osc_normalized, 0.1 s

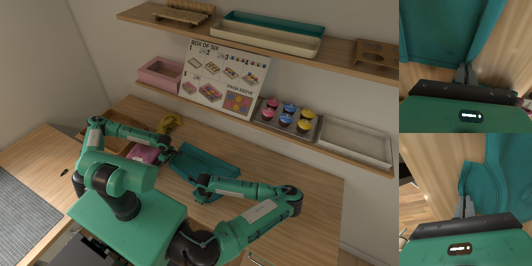R 365 -107 15, 0 0 -100, 100 0 0, 4. L 473 204 15, 1 0 -100, -100 0 -1, 6. Base. Camera -44 -307 1091, 58 32 -75, 49 -87 0

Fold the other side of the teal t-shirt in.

[0.000, 0.000, 0.000, 0.000, 0.000, 0.000, 0.89, 0.000, 0.000, 0.000, 0.000, 0.000, 0.000, 0.87, 0.000, 0.000, 0.000]
